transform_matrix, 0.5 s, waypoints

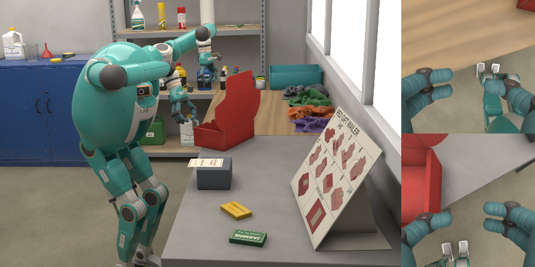R 456 -172 928, 44 -9 -89, -9 -99 5, 36, tips 0 -27 129, 12 26 130, -12 26 130. L 322 260 992, 10 0 -99, -1 -100 0, 36, tips 0 28 129, 12 -26 130, -12 -26 131. Base. Camera 1399 -1759 1463, -47 83 -30, 88 48 -4
right matrix: 0.894 -0.093 0.439 0.456 -0.060 -0.994 -0.088 -0.172 0.445 0.052 -0.894 0.928; gripper: 0.036; thumb: 0.000 -0.027 0.129; index: 0.012 0.026 0.130; middle: -0.012 0.026 0.130
left matrix: 0.994 -0.007 0.105 0.322 -0.007 -1.000 0.000 0.260 0.105 -0.001 -0.995 0.992; gripper: 0.036; thumb: 0.000 0.028 0.129; index: 0.012 -0.026 0.130; middle: -0.012 -0.026 0.131
base: 0.000 0.000 0.000

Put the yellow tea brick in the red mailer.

right matrix: 0.894 -0.093 0.438 0.456 -0.060 -0.994 -0.088 -0.172 0.444 0.052 -0.895 0.928; index: 0.012 0.026 0.131
left matrix: 0.995 -0.007 0.104 0.322 -0.008 -1.000 0.000 0.260 0.104 -0.001 -0.995 0.992; gripper: 0.037; middle: -0.012 -0.027 0.131
base: 0.008 -0.027 0.012
